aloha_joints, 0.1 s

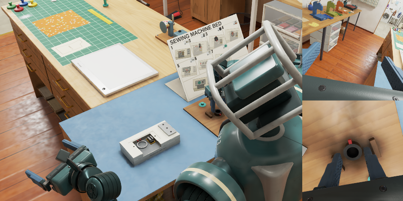R joints 70 73 -79 102 -97 83 -124, 425 -395 42, 0 0 -100, 46 89 0, 39. L joints -4 63 55 138 -117 74 31, 398 415 404, 99 5 -17, 6 -100 7, 110. Torso joints 406. Base. Camera -286 704 1082, 57 -56 -60, -74 -67 -8
[-0.072, 1.105, 0.962, 2.410, -2.049, 1.284, 0.549, 1.00, 1.226, 1.275, -1.383, 1.776, -1.697, 1.450, -2.164, 0.36, 0.406, 0.000, 0.000, 0.000]

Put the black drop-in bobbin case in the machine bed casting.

[-0.072, 1.105, 0.963, 2.410, -2.048, 1.285, 0.549, 1.00, 1.202, 1.269, -1.393, 1.767, -1.712, 1.418, -2.167, 0.36, 0.406, 0.000, 0.000, 0.000]
